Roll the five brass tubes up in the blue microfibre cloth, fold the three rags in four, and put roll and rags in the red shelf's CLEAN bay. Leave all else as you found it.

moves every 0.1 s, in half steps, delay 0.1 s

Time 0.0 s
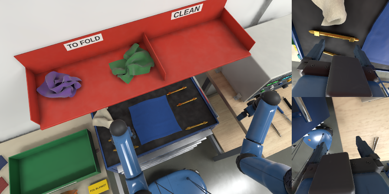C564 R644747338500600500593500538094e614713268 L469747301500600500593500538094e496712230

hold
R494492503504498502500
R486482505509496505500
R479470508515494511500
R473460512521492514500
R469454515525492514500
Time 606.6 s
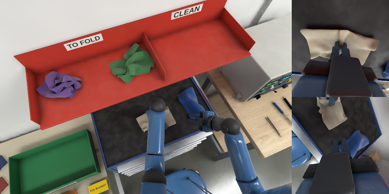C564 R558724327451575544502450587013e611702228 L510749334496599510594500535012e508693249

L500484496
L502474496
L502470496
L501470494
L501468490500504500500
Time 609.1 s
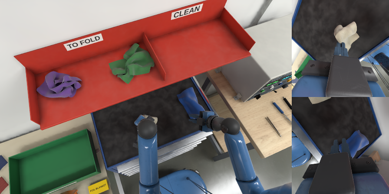C564 R558724327451575544502450587013e611702228 L496718317493591540576531443002e504702223

L449498489503526516500
L449496489503526516500
L449496489503526516500
L449498489503526516500
L449498491503526514500
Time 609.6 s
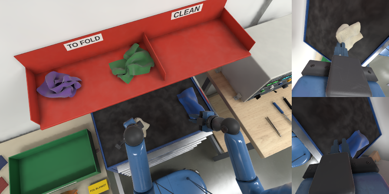C564 R558724327451575544502450587013e611702228 L481718313490589545553543427002e503703218

L449496489503526514500
L459496490503522512500
L469498495503516510500
L484500497
L496500498500502502500
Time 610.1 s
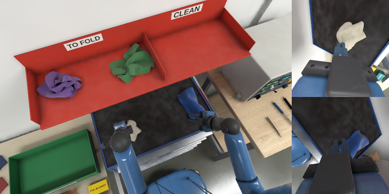C564 R558724327451575544502450587013e611702228 L470717311491586550533550420002e501703216

hold
hold
hold
hold
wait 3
L502486500504500502500
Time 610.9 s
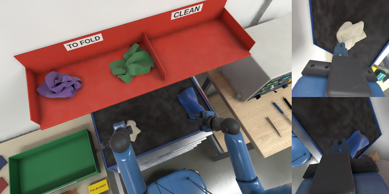C564 R558724327451575544502450587013e611702228 L470717311491586550533550420002e501703216

L502472498508500503500
L502462496512500505500
L502454496515500507500
L502448498517500507500
L502450498516500505500
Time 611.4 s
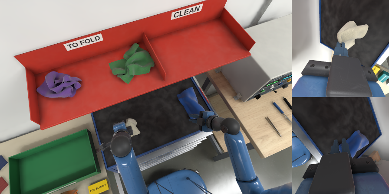C564 R558724327451575544502450587013e611702228 L471707310487580558530559425002e502704214

L502458498512500505500
L502468498508500503500
L500484500506500501500
hold
hold
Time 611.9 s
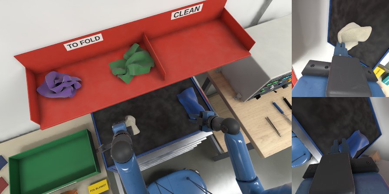C564 R558724327451575544502450587013e611702228 L471699310485574566528567431002e503704212

hold
hold
hold
hold
hold
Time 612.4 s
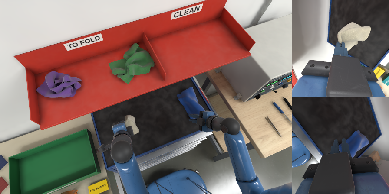C564 R558724327451575544502450587013e611702228 L471699310485574566528567431002e503704212

hold
hold
hold
hold
hold
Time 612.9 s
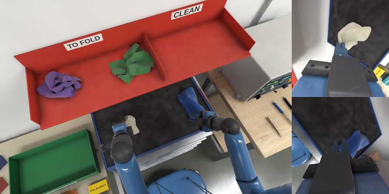C564 R558724327451575544502450587013e611702228 L471699310485574566528567431002e503704212

hold
hold
L500498502 B499500500
L498498504 B498500500
L497500506 B496500500
L497500508 B495500500
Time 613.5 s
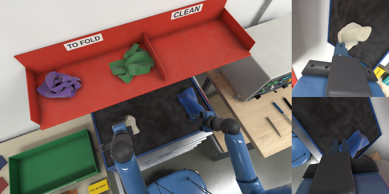C564 R558724327451575544502450587013e611702228 L471699310485574566528567431002e503704212

L497498510 B493500500
L495498512 B492500500
L493498517 B491500500
L492498519 B490500500
L492500521 B488500500
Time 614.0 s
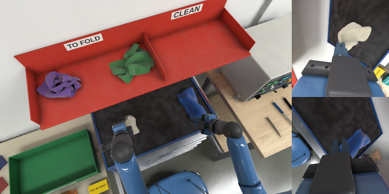C564 R560724323451575544502450587013e612702224 L471699310485574566528567431002e503703212

L490500523 B487500500
L490498523 B486500500
L490498523 B485500500
L490498527 B485500500
L489498529 B485500500
